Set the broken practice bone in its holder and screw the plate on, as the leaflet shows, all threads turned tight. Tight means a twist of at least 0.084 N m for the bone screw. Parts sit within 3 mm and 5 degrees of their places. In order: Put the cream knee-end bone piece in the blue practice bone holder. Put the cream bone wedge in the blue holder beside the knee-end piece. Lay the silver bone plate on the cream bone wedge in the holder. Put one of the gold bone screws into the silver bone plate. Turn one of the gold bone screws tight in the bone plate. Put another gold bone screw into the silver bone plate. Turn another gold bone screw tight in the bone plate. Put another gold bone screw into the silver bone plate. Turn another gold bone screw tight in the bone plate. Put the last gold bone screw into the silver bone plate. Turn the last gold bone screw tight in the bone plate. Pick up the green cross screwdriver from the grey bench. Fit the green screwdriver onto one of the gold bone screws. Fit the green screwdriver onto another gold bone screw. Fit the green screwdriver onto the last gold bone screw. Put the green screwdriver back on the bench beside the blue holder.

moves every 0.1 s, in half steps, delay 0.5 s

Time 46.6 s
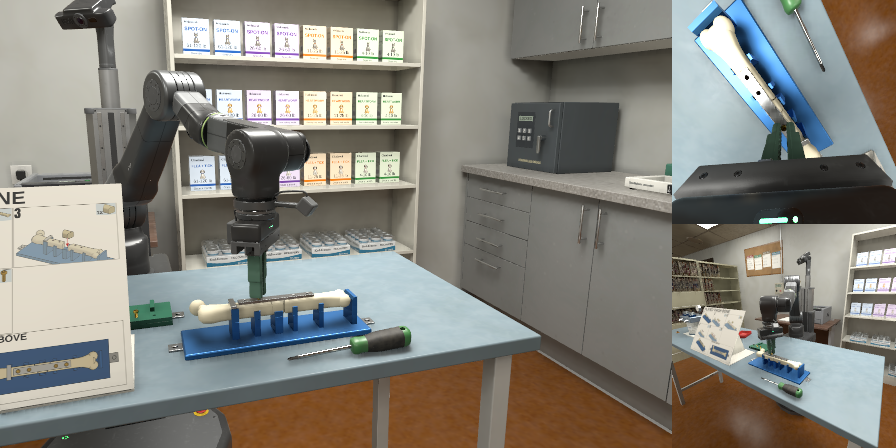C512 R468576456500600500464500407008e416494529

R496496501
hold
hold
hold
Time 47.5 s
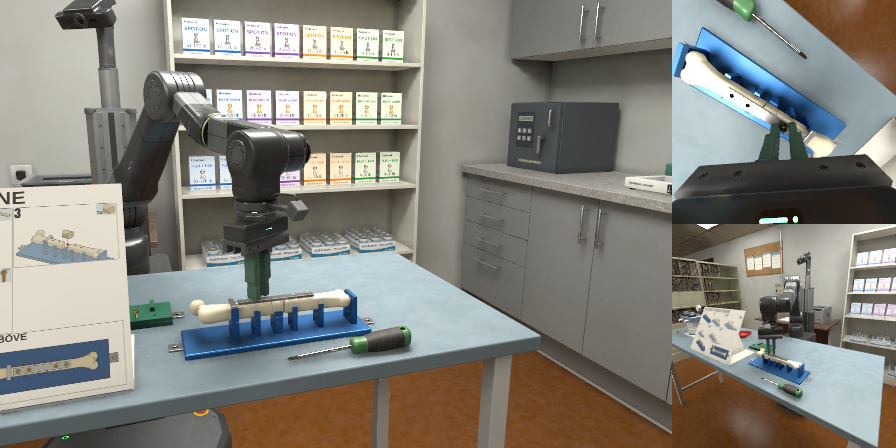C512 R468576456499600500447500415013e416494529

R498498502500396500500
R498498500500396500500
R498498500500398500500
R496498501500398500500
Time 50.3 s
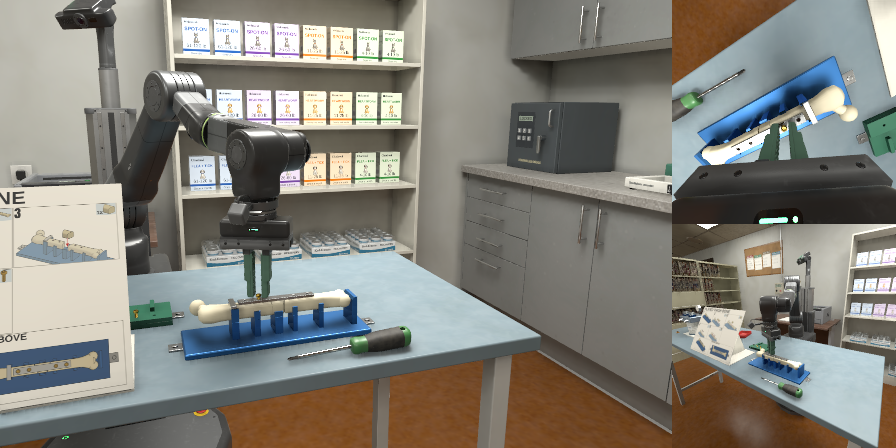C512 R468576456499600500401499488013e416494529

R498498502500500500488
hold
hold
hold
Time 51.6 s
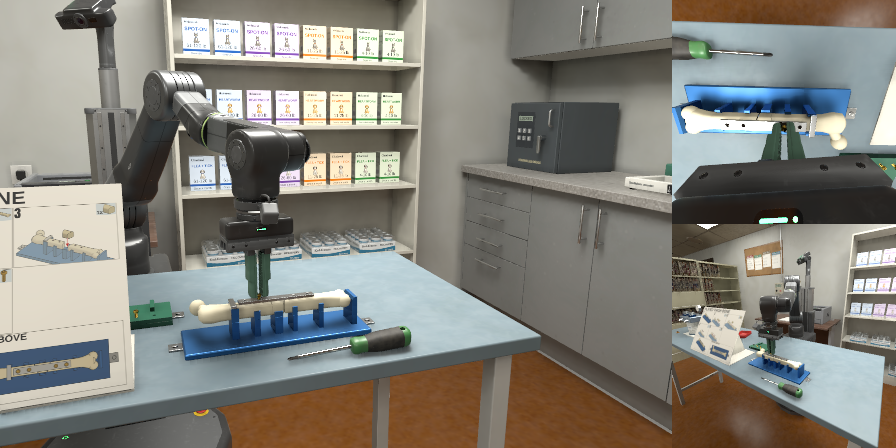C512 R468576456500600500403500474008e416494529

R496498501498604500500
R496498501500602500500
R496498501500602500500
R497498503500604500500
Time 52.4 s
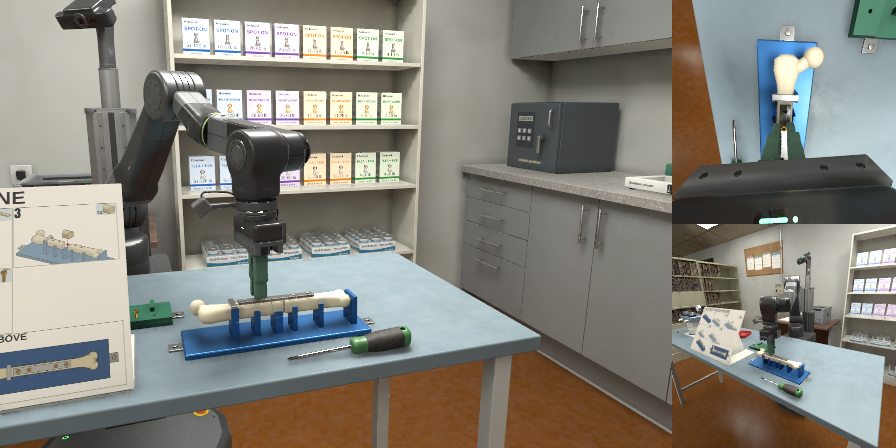C512 R468576456500600500472500596008e416494529

R497498503502604500500
R497498503500602500500
R497498503500602500500
R497498503500602500500
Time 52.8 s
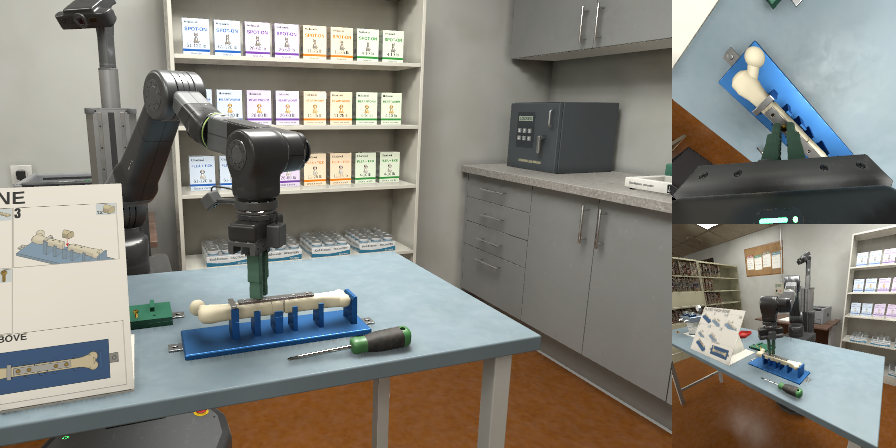C512 R468576456500600499548501588008e416493529

R497498503500604500500
R497498503500604500500
R497498503502602500500
R498498502502602500500
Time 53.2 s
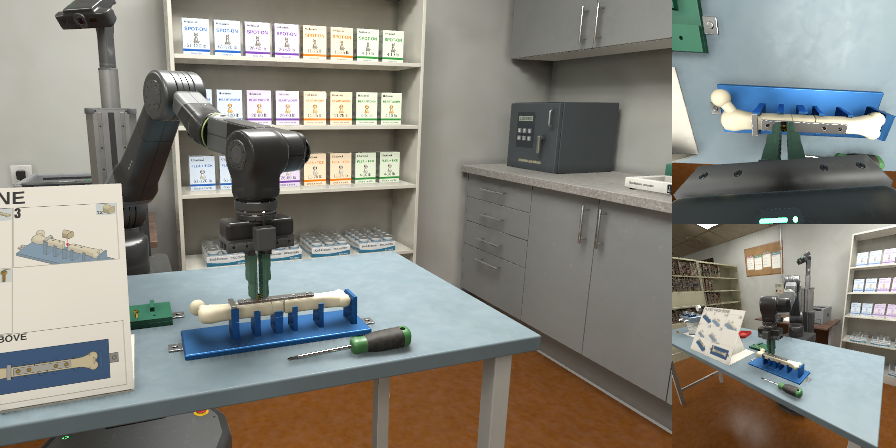C512 R468576455500600500596500528008e416494529

R498498502500602500500
R498498502500604500500
R498498502500604500500
R498498502500602500500
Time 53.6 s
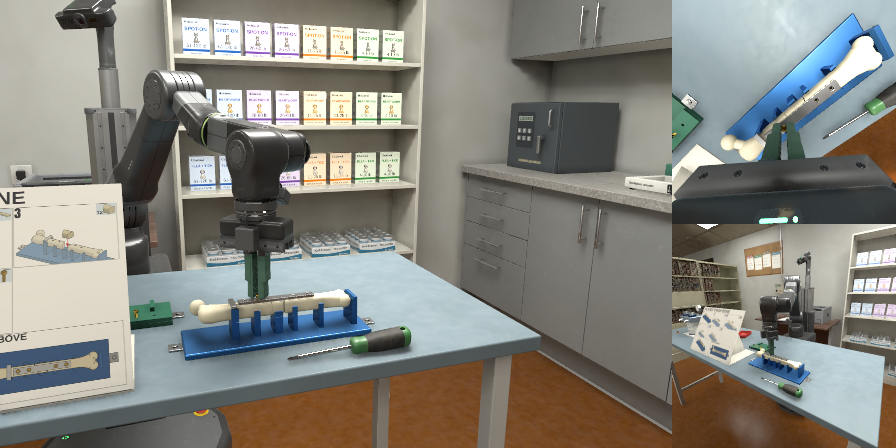C512 R468576456500600500588500452008e416494529

R498498502500602500500
R498498502500604498500
R498498502500596500510
R498498502500560500505
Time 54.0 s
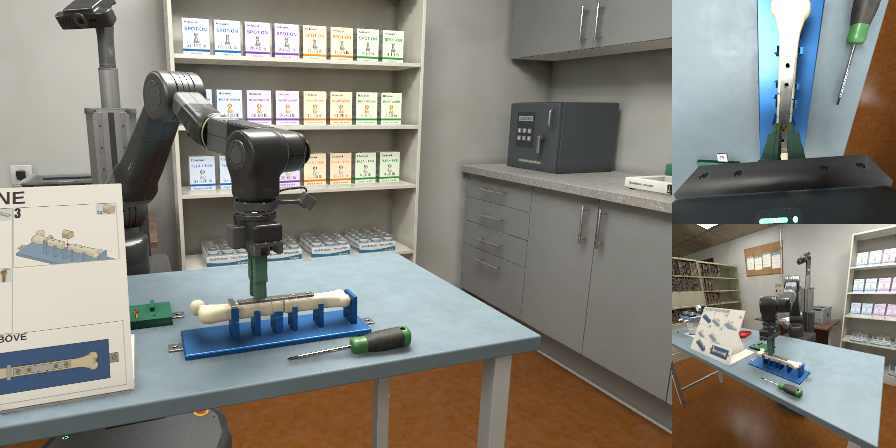C512 R468576456500600500538500407008e416494529

hold
hold
hold
hold
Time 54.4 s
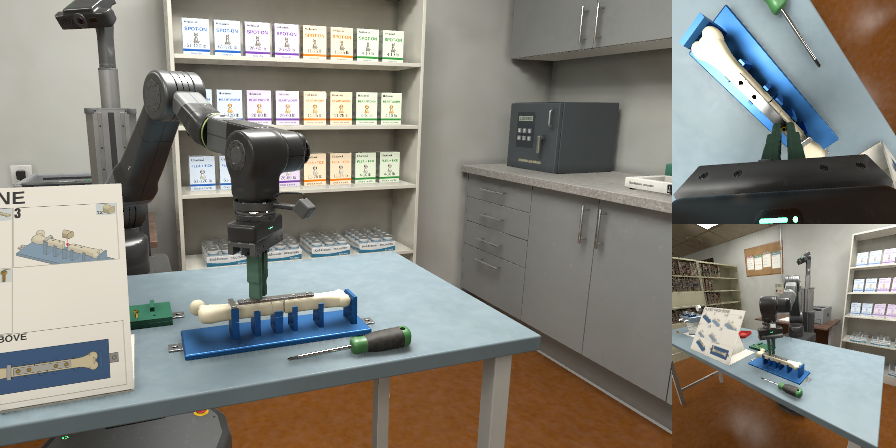C512 R468576456500600500462500407008e416494529

hold
hold
R498498500500458500500
R498498500500414500500
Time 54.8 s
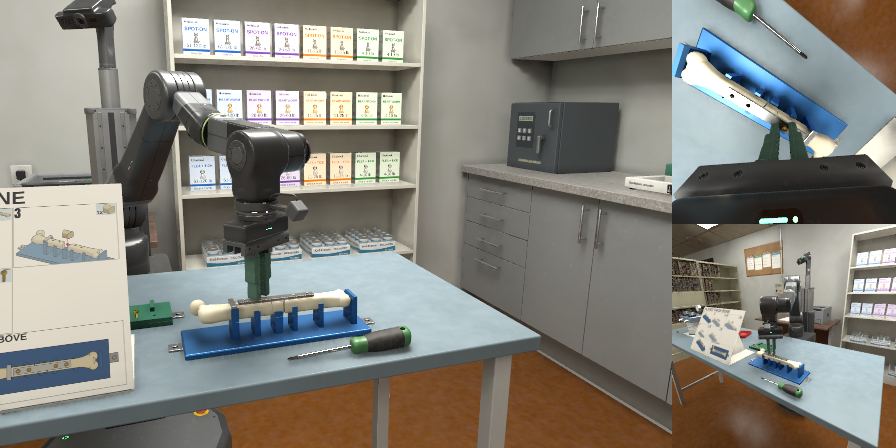C512 R468576456500600500447500415013e416494529

R498498500500398500500
R496498501500396500500
R497498503500396500500
R498498502500398498500
R498498500500398498500
R496498501500398500500
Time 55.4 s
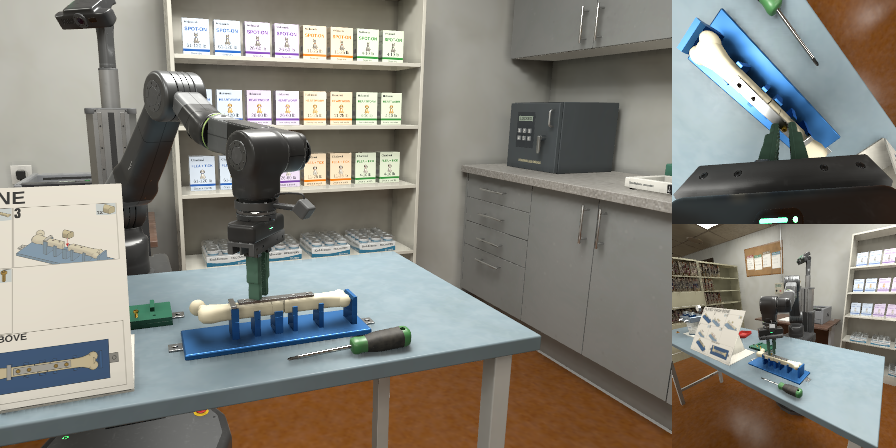C512 R468576456500600500476500403013e416494529

R498498500500396500500
R498498500500396500500
R498498500500398500500
R498498502500398500500
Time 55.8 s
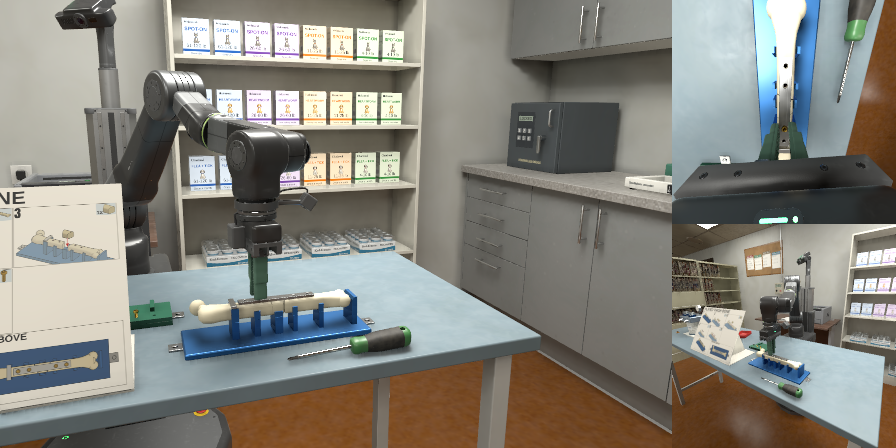C512 R468576456500600500560500420013e416494529

R498498502500396500500
R497498503500396500500
R496498501500398500500
R498498500500398500500
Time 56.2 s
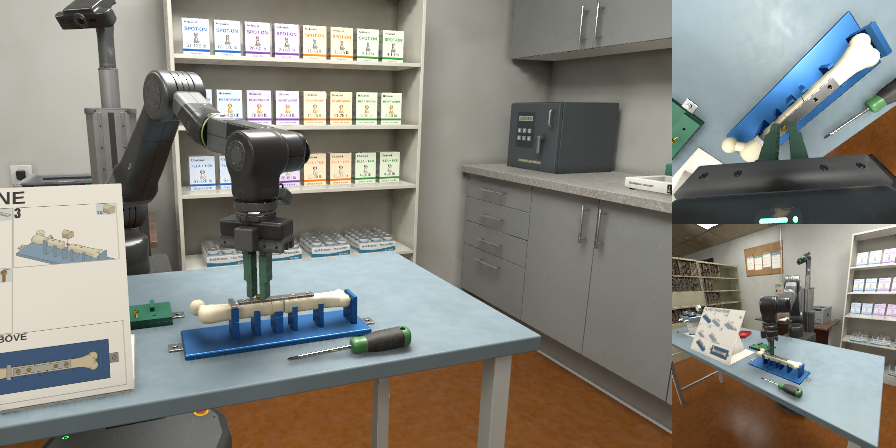C512 R468576456500600500597500476013e416494529

R498498500500398500500
R498498500500396500500
R498498500500396500500
R498498502500398500500
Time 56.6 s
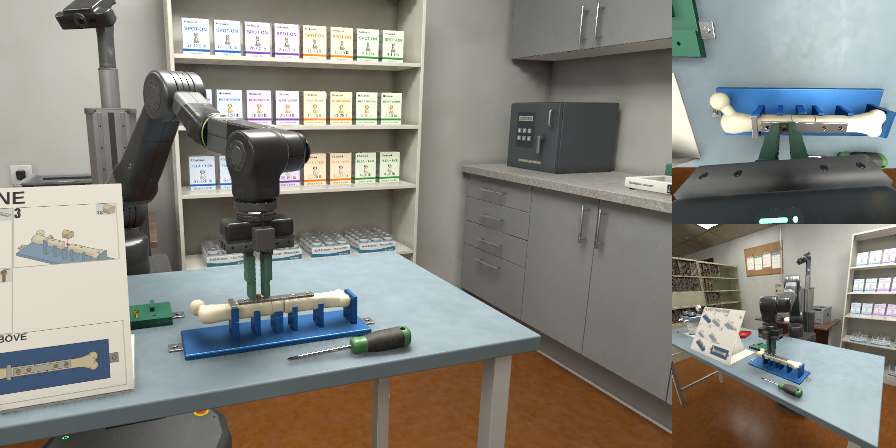C512 R468576456500600500581500559013e416494529

R498498502500398500500
R496498501500396500500
R496498501500396498500
R498498500500398498500
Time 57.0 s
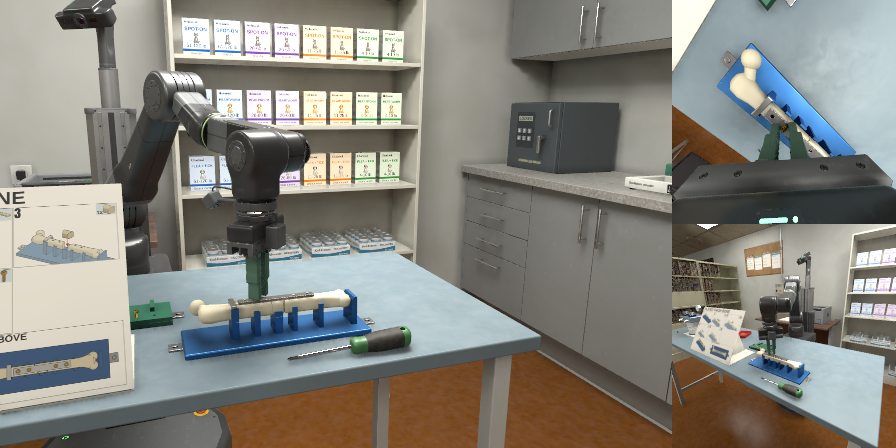C512 R468576456500600500516500599013e416494529

R498498500500398500500
R498498502500398500500
R498498502500398500500
R498498500500396500500
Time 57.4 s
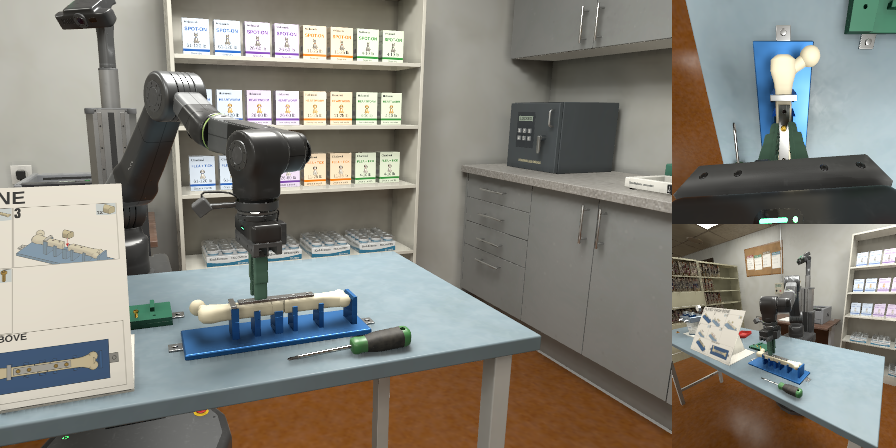C512 R468576456499600500441499581013e416494529

R498498500500396498500
R496498501500404498500
R497498503500440500500
hold
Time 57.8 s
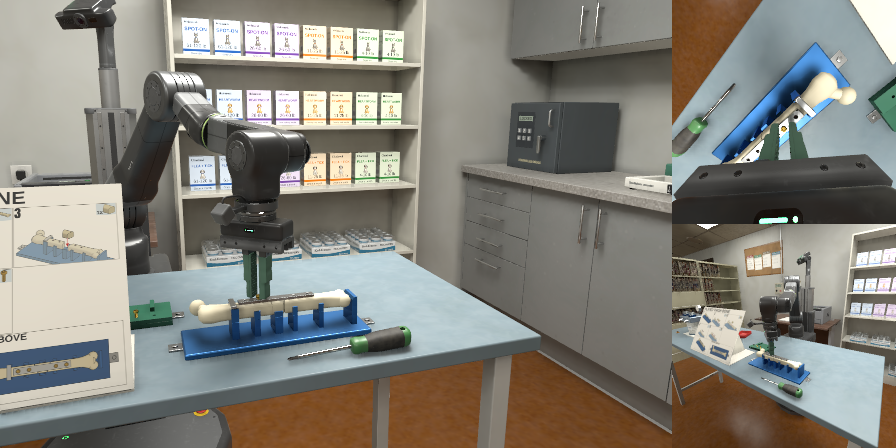C512 R468576456500600500401500517013e416494529

R498498500
R498496500500500500487
hold
hold
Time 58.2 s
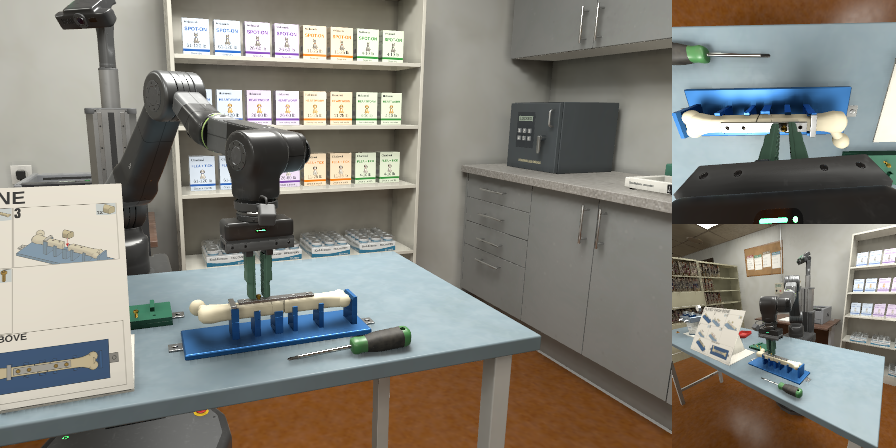C512 R468576456500600500412500452013e416494529

hold
hold
hold
hold
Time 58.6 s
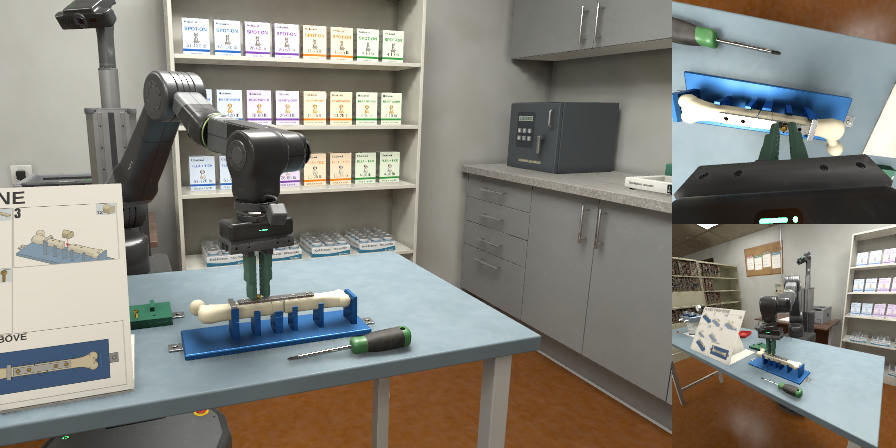C512 R468576456499600500417500444013e416494529

hold
R498500500500544498500
R498500500500588500500
R498500500500602500500
R498500500498602500500
R498500502498602500500
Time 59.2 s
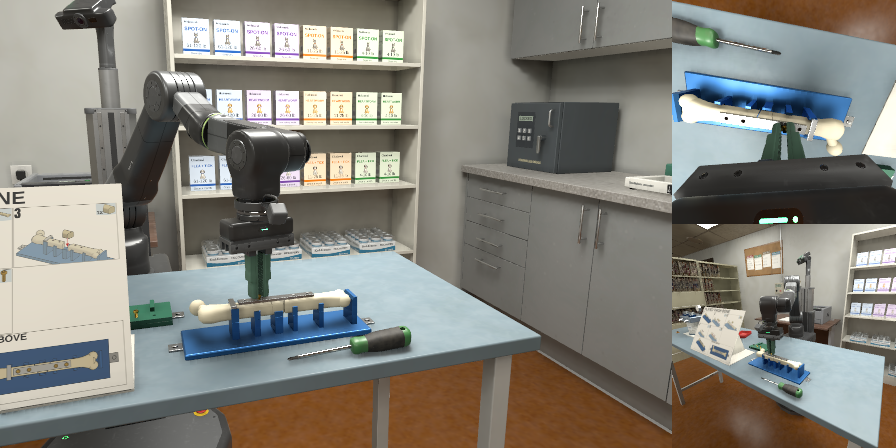C512 R468576456499600500417500444008e416494529

R498500502500602500500
R498500502500604500500
R496500501500604500500
R496500501500602500500
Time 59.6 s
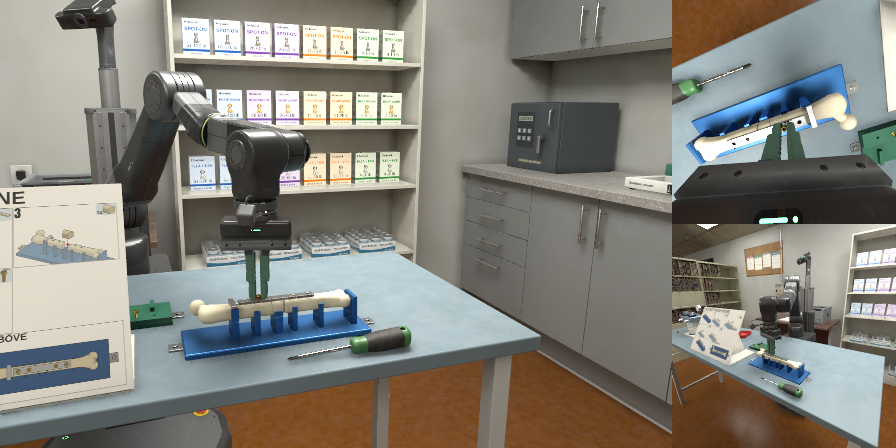C512 R468576456500600500401500512008e416494529

R496500501500602500500
R497500503500604500500
R497500503500604500500
R497500503500602500500
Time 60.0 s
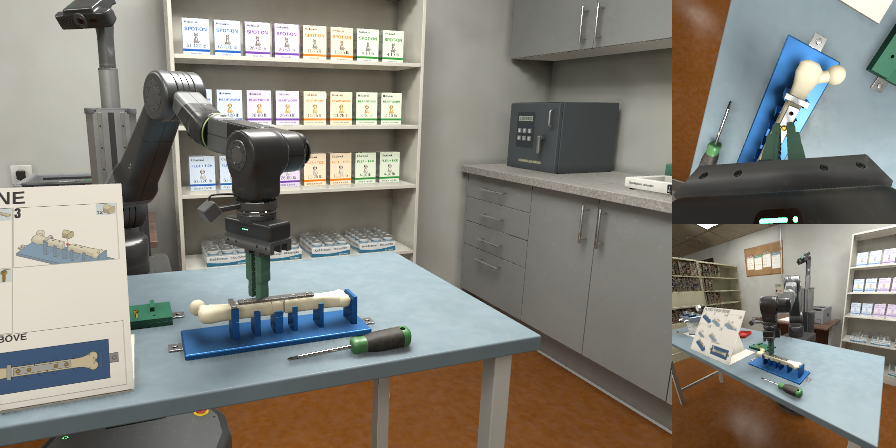C512 R468576456500600500438500579008e416494529

R497500503500602500500
R497500503502604500500
R497500503502604500500
R497500503500602500500
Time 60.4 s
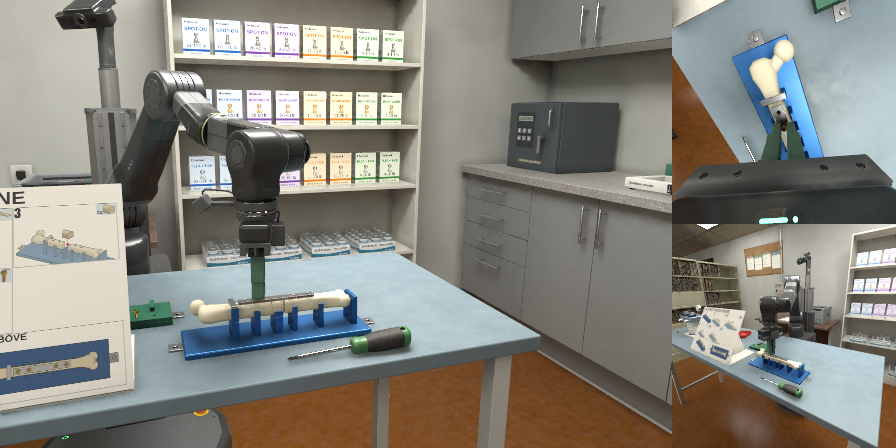C512 R468576456500600500502500600008e416494529

R497500503500602500500
R497500503502602500500
R497500503502604500500
R497500503500604502500
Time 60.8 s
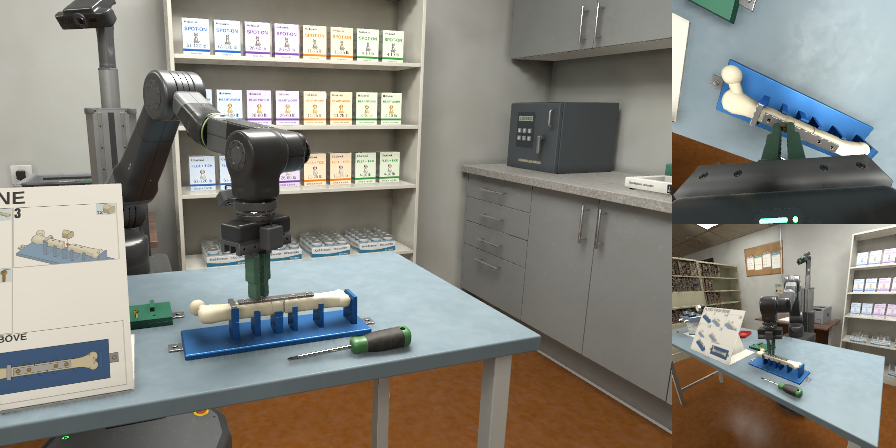C512 R468576456500600500572500570008e416494529

R498500502500602502500
R498500502500602500500
R498500502500604498500
R498500502500604498500
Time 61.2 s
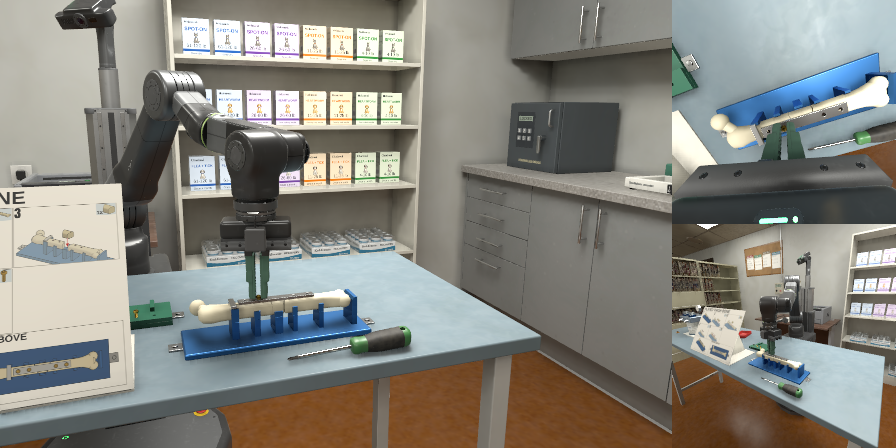C512 R468576456500600500600500499008e416494529

R498500502502602500500
R498500502502602500500
R498500502500602500500
R498500502500604500500
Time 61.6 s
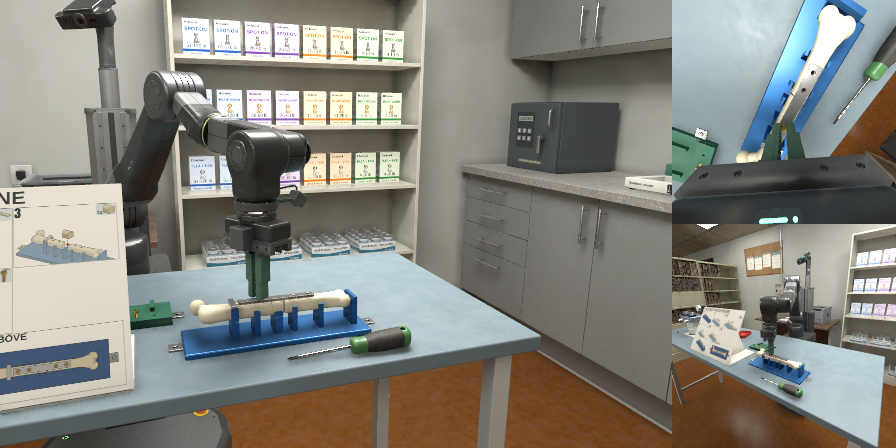C512 R468576456500600499563500422008e416494529

R498500502500596500510
R498500502500560500505
hold
hold
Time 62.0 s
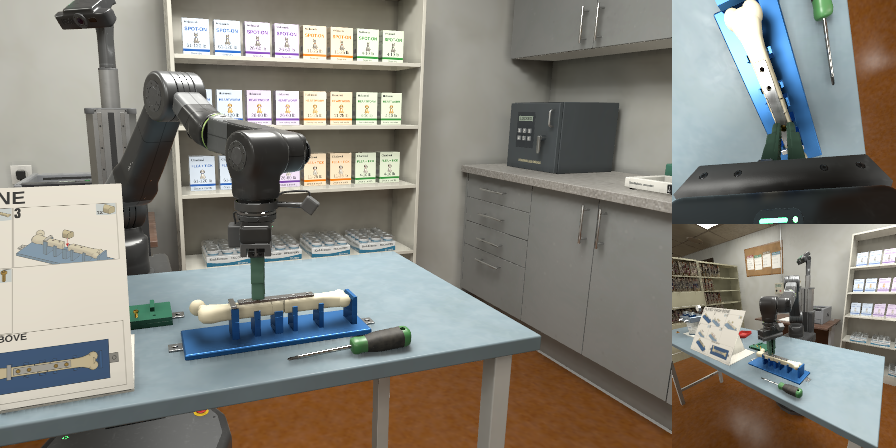C512 R468576456500600500500500400008e416494529

R496496501500500498500
hold
hold
R498498500
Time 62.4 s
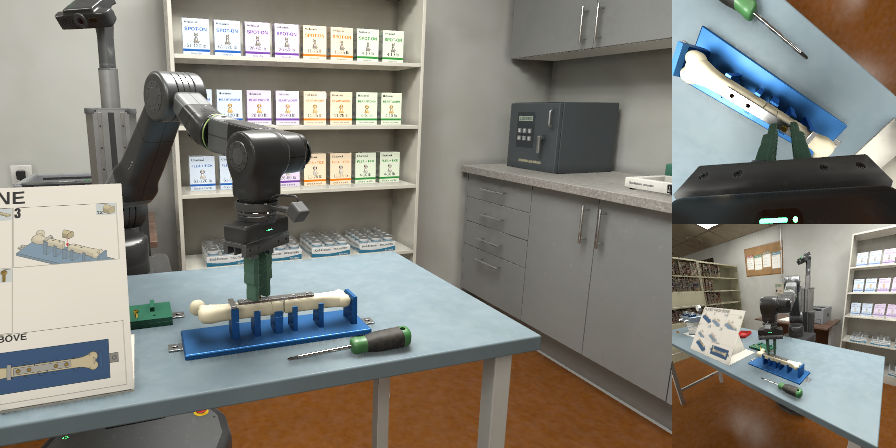C512 R468577456499600500447500415018e416494529

hold
hold
R498498500500456500500
R498498500500412500500
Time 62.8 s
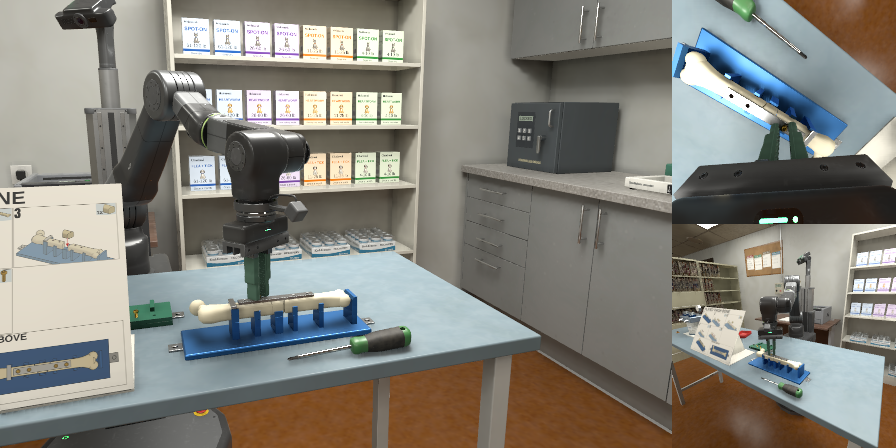C512 R468576456500600500447500415013e416494529

R498498502500398500500
R498498502500398500500
R498498500500398500500
R496498501500398500500
R496498501500396500500
R498498502500396500500
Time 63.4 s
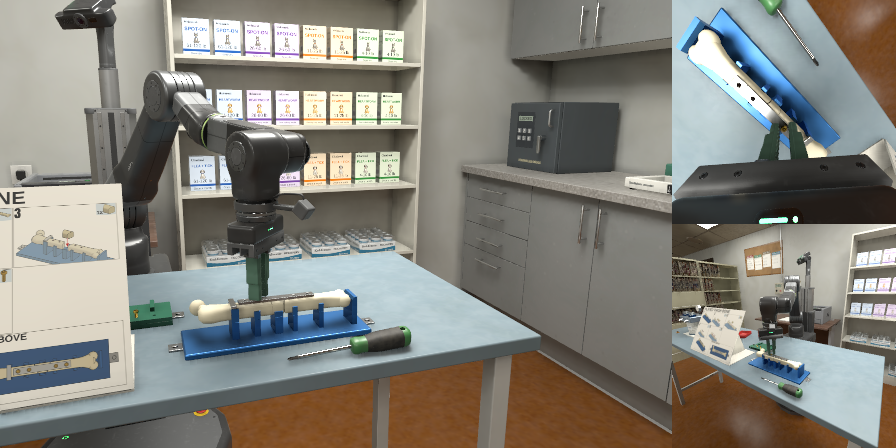C512 R468576456500600500486500401013e416494529

R498498502500398500500
R498498500500398500500
R498498500500396500500
R498498500500396500500
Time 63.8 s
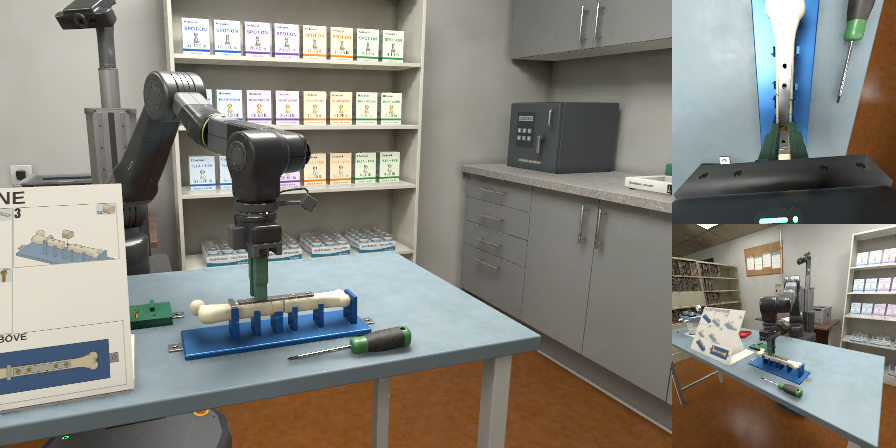C512 R468576456500600500559500420013e416494529

R497498503500398500500
R496498501500398500500
R498498500500398500500
R498498500500396500500
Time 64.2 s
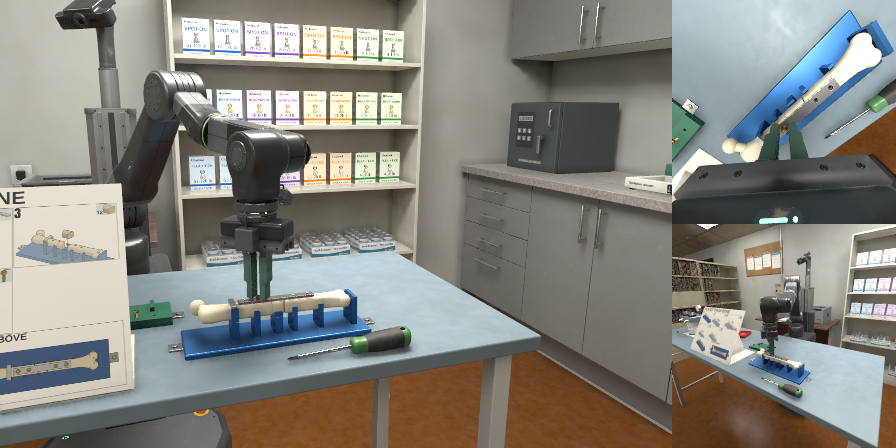C512 R468576456500600500599500485013e416494529

R498498502500396500500
R498498502500398500500
R498498500500398500500
R496498501500396500500
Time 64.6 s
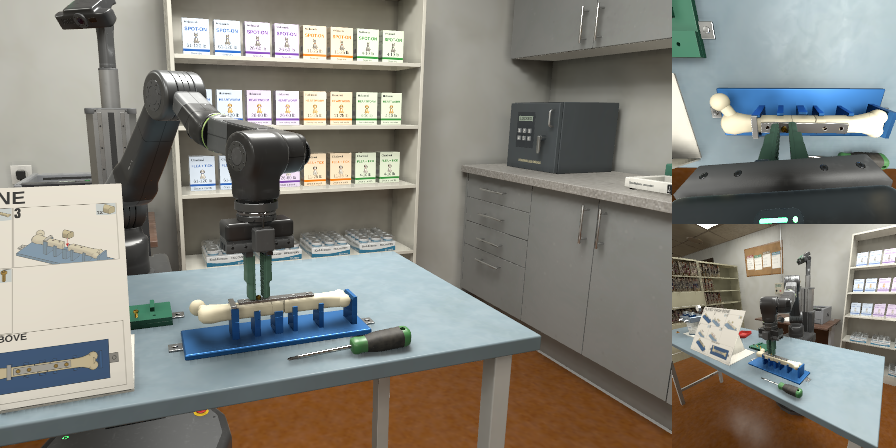C512 R468576456500600500581500559013e416494529

R496498501500396500500
R498498502500398500500
R498498502500398500500
R498498500500398500500
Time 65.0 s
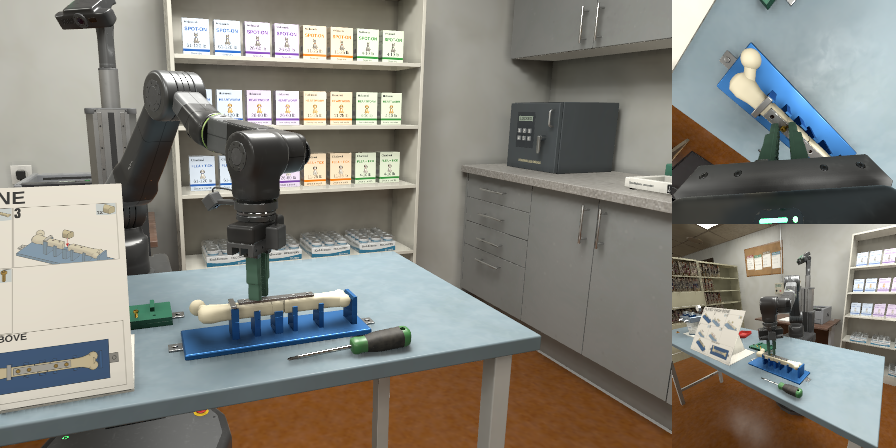C512 R468576456500600500526500597013e416494529

R498498500500396500500
R498498500500396500500
R498498502500398500500
R498498500500398500500
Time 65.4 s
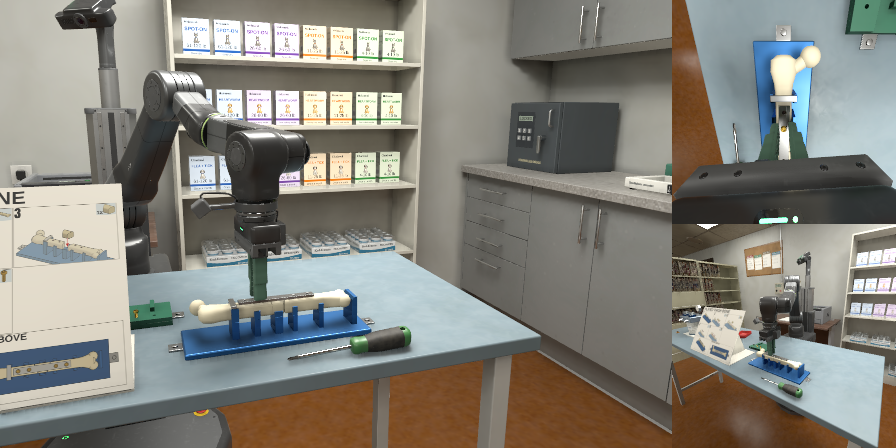C512 R468576456500600500442500581013e416494529

R496498501500396498500
R496498501500404498500
R498498502500442500500
R498498502500480500500
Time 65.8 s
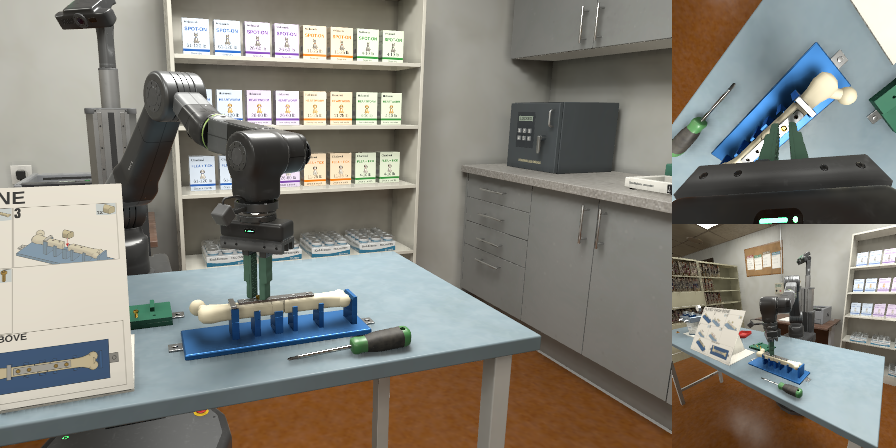C512 R468576456499600500401499517013e416494529

hold
R496498501500500500487
R498498500
hold
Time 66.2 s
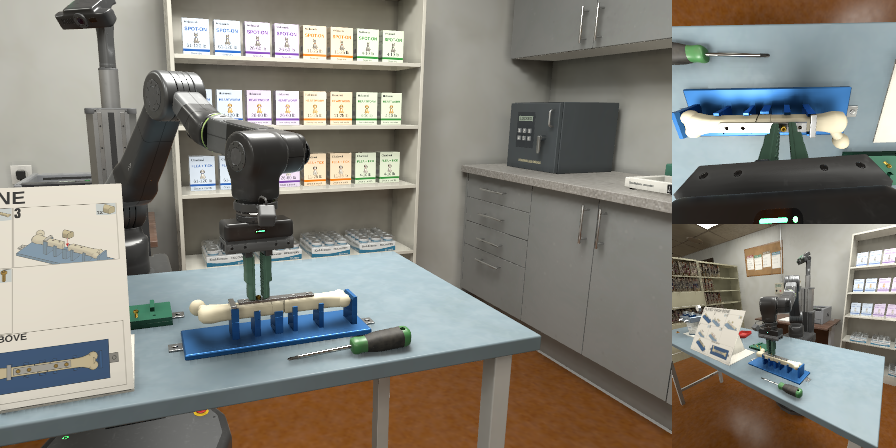C512 R468576456500600500415500448013e416494529

hold
hold
hold
hold
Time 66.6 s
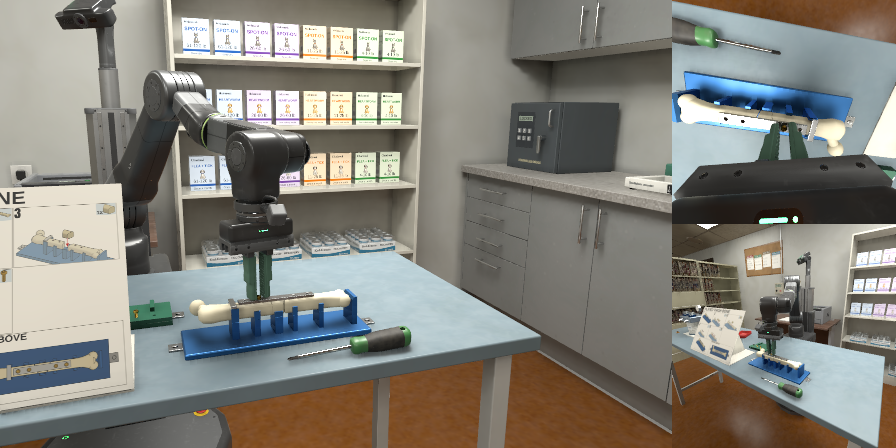C512 R468576456500600500417500444013e416494529

hold
R498498500500544500500
R498498500500586500500
R498498500500600500500
R498498500500602500500
R498498500498604500500
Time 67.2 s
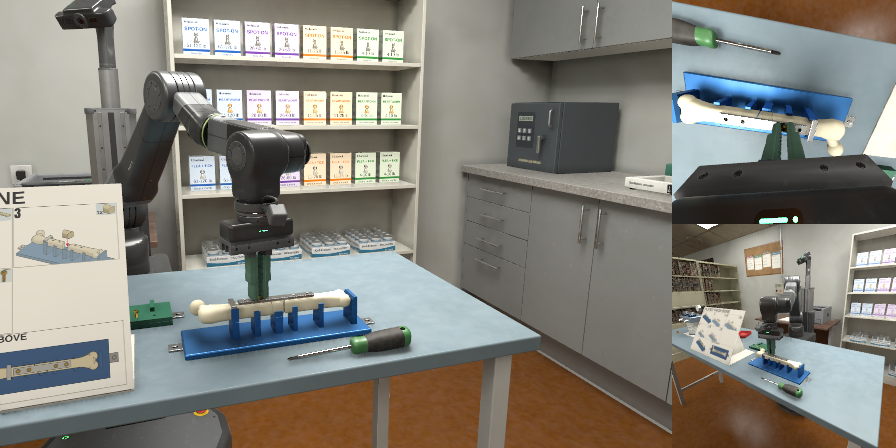C512 R468576456500600500417500445008e416494529

R498498500498604500500
R498498502500602500500
R497498503500602500500
R497498503500604500500
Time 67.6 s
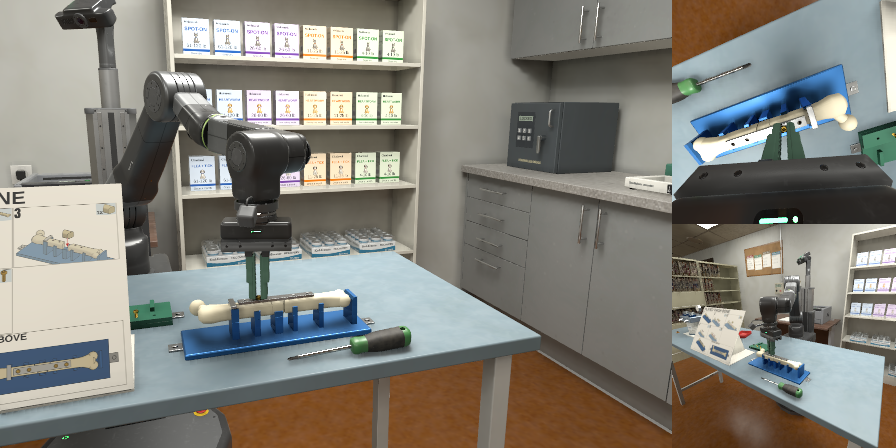C512 R468576456500600501400500502008e416494529

R496498501500604500500
R497498503500602500500
R497498503500602500500
R497498503500604500500
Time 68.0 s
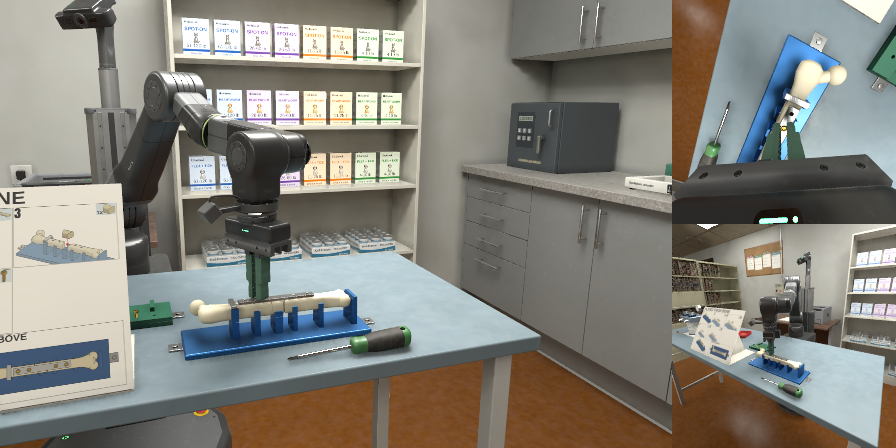C512 R468576456500600500438500578008e416494529

R497498503500604500500
R497498503500602500500
R497498503502602500500
R497498503502604500500
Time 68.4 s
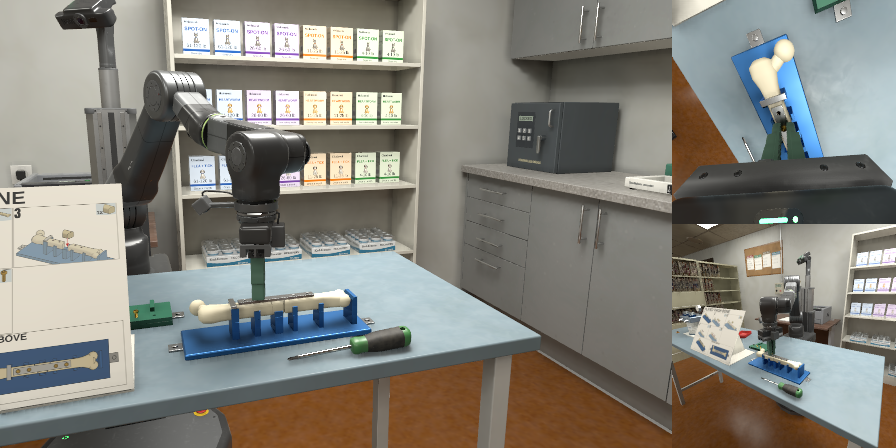C512 R468576456500600500501500600008e416494529

R497498503500604500500
R497498503500602500500
R497498503502602500500
R497498503502602500500
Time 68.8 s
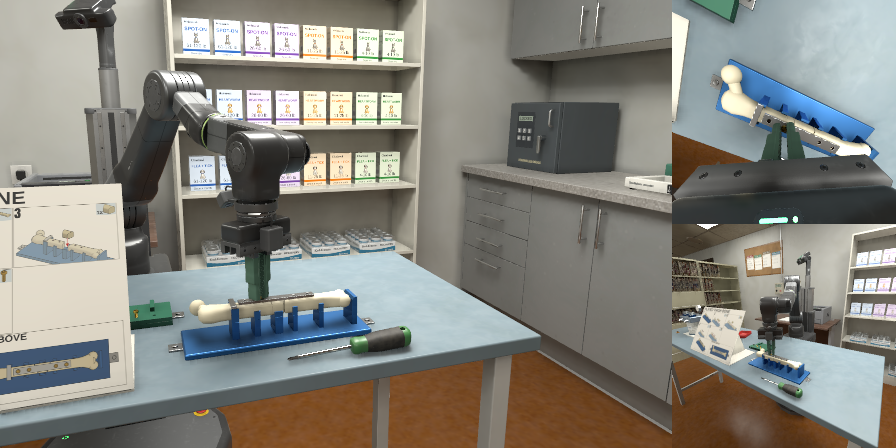C512 R468577456500600500571500570008e416494529

R498498502500604500500
R498498502500604500500
R498498502500602500500
R498498502500602500500
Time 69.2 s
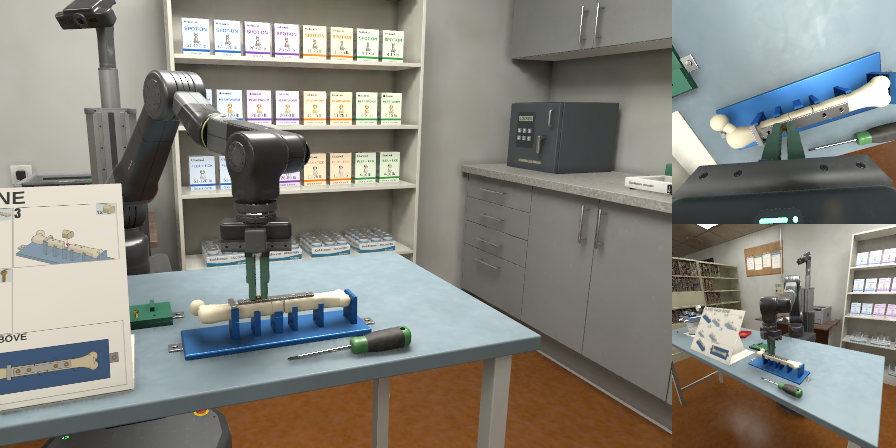C512 R468577456500600500600500499008e416494529

R498498502500602500500
R498498502500604500500
R498498502500604498500
R498498502500602498500
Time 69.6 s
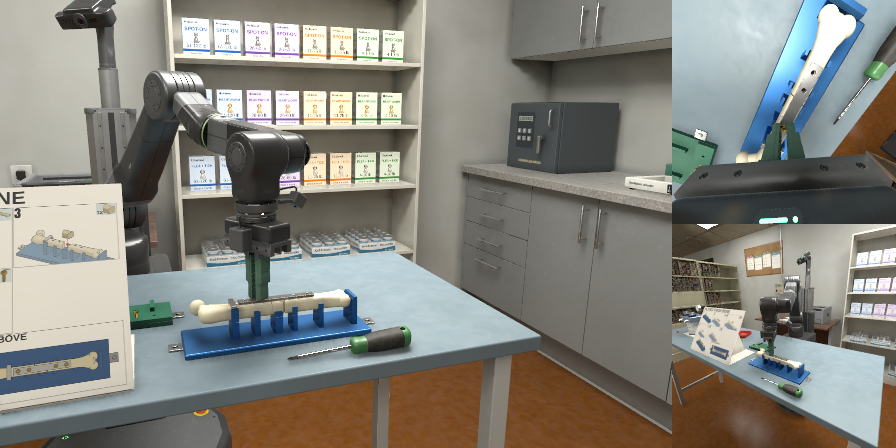C512 R468577456500600500570500429008e416494529

R498498502500596500510
R498498502500560500506
hold
hold
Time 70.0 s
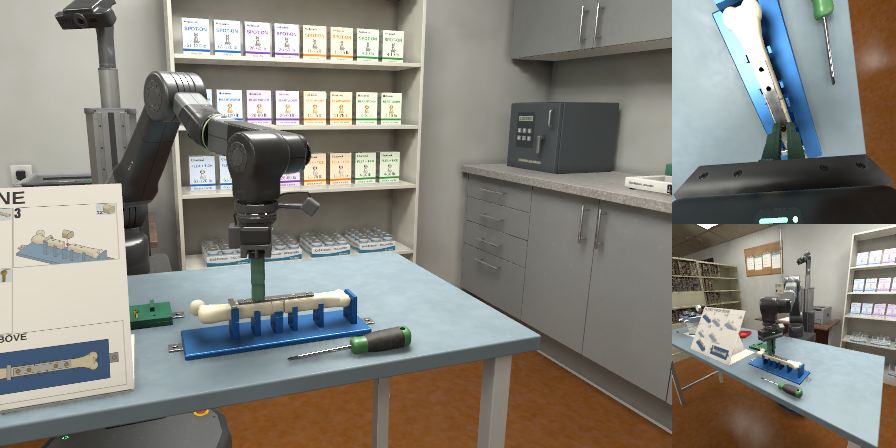C512 R468577456499600500500500400008e416494529

R498498502500500500500
hold
hold
hold
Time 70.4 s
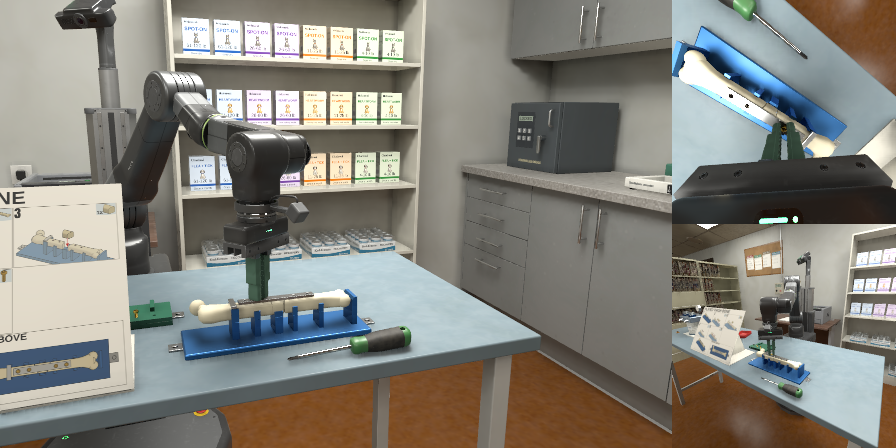C512 R468577456500600500447500415008e416494529

hold
hold
R496498501
R496498501500492500500
